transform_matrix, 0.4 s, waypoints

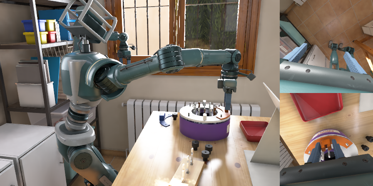R 478 -491 123, -3 -1 -100, -67 -74 3, 34. L 385 324 186, 0 0 -100, 0 -100 0, 110. Base. Camera -310 -1176 465, 46 85 -27, 88 -48 -3
right matrix: 0.740 -0.672 -0.026 0.478 -0.673 -0.740 -0.010 -0.491 -0.012 0.025 -1.000 0.123; gripper: 0.034
left matrix: 1.000 0.001 0.000 0.385 0.001 -1.000 0.000 0.324 0.000 0.000 -1.000 0.186; gripper: 0.110
base: 0.000 0.000 0.000

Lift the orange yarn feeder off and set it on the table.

right matrix: 0.739 -0.673 -0.024 0.478 -0.673 -0.739 -0.011 -0.491 -0.010 0.024 -1.000 0.121; gripper: 0.000
left matrix: 1.000 0.001 0.000 0.384 0.001 -1.000 0.000 0.325 0.000 0.000 -1.000 0.186
